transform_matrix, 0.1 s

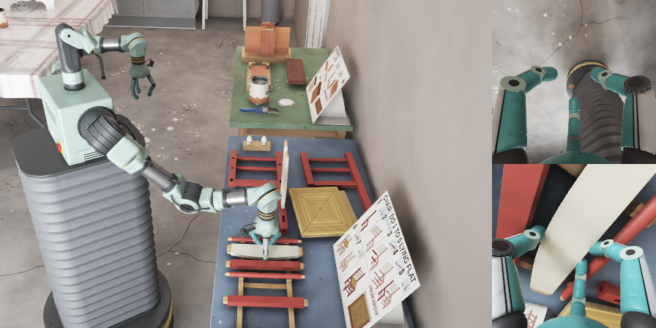R 468 -502 29, 1 -1 -100, 55 84 0, 54, tips 0 -50 147, 16 23 143, -15 23 143. L 402 440 253, 0 0 -100, 86 -50 0, 53, tips 0 34 147, 30 -17 146, -30 -17 146. Base. Camera -293 -1542 1244, 45 70 -56, 85 -53 2
right matrix: -0.838 0.546 0.010 0.468 0.546 0.838 -0.005 -0.502 -0.012 0.001 -1.000 0.029; gripper: 0.054; thumb: 0.000 -0.050 0.147; index: 0.016 0.023 0.143; middle: -0.015 0.023 0.143
left matrix: 0.503 0.864 -0.003 0.402 0.864 -0.503 0.003 0.440 0.001 -0.004 -1.000 0.253; gripper: 0.053; thumb: 0.000 0.034 0.147; index: 0.030 -0.017 0.146; middle: -0.030 -0.017 0.146
base: 0.000 0.000 0.000

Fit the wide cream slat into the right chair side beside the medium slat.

right matrix: -0.838 0.546 0.010 0.467 0.546 0.838 -0.004 -0.502 -0.011 0.002 -1.000 0.029; gripper: 0.049; thumb: 0.000 -0.036 0.146; index: 0.025 0.016 0.144; middle: -0.025 0.016 0.144
left matrix: 0.503 0.864 -0.003 0.402 0.864 -0.503 0.003 0.440 0.002 -0.004 -1.000 0.253; thumb: 0.000 0.035 0.147
